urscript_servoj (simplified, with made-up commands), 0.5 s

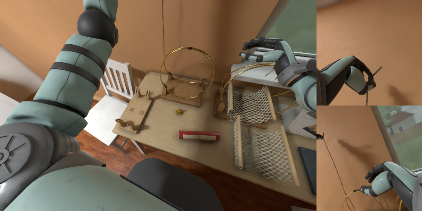R joints 111 76 -108 125 138 39 15, 527 -69 1160, 24 94 -23, 94 -17 28, 20, tips 13 23 105, 18 55 105, 3 56 106. L joints 98 36 3 59 34 -53 59, 711 267 1516, 88 -42 -20, -41 -51 -75, 0, tips 15 -33 91, 16 -43 92, 5 -38 53. Torso joints 240. Base. Head 24 49. Camera 131 32 1353, 50 27 -83, 40 -91 -5
right: servoj([1.9336, 1.3222, -1.8810, 2.1834, 2.4114, 0.6864, 0.2652])
right: rq_move(192)
right: set_thumb([0.013, 0.023, 0.105])
right: set_index([0.018, 0.055, 0.105])
right: set_middle([0.003, 0.056, 0.106])
left: servoj([1.7110, 0.6363, 0.0536, 1.0363, 0.5869, -0.9241, 1.0371])
left: rq_move(255)
left: set_thumb([0.015, -0.033, 0.091])
left: set_index([0.016, -0.043, 0.092])
left: set_middle([0.005, -0.038, 0.053])
set_torso([0.240])
set_base([0.000, 0.000, 0.0000])
set_head([0.4164, 0.8509])

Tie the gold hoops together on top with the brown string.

right: set_index([0.018, 0.055, 0.106])
left: servoj([1.7799, 0.4970, 0.0195, 0.8932, 0.3458, -0.7388, 1.1354])
left: set_thumb([0.016, -0.040, 0.087])
left: set_index([0.018, -0.036, 0.088])
set_base([0.000, 0.000, -0.0002])
